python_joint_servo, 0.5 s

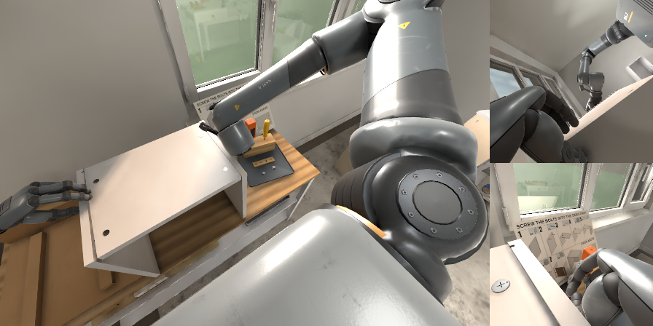R joints 104 74 -118 125 -136 66 -24, 519 -213 1047, 39 27 -88, 55 -83 -1, 0, tips 14 45 105, 24 52 109, 6 44 69, -13 41 62. L joints 43 82 -76 90 7 73 55, 487 210 1110, 0 -77 -63, 0 63 -77, 34, tips 18 -19 124, 26 -69 125, 6 -69 124, -13 -41 67. Torso joints 768. Base. Head -33 54. Camera 110 -40 1519, 50 -32 -80, -54 -84 0
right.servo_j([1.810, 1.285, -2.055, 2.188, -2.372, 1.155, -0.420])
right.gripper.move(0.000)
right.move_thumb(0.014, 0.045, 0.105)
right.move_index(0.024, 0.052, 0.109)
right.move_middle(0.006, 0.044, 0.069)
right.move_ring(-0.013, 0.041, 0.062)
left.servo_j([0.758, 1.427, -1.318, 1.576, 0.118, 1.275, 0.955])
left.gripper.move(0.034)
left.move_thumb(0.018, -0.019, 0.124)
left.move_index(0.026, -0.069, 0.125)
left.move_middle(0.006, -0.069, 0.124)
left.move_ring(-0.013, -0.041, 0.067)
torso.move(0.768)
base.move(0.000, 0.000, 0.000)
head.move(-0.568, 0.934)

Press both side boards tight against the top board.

right.servo_j([1.806, 1.239, -2.039, 2.178, -2.360, 1.196, -0.398])
right.move_thumb(0.016, 0.042, 0.106)
right.move_index(0.024, 0.051, 0.108)
left.servo_j([0.757, 1.401, -1.317, 1.582, 0.121, 1.259, 0.946])
left.gripper.move(0.018)
left.move_thumb(0.016, -0.039, 0.121)
left.move_middle(0.006, -0.070, 0.125)
left.move_ring(-0.013, -0.041, 0.066)
base.move(0.000, 0.000, -0.001)
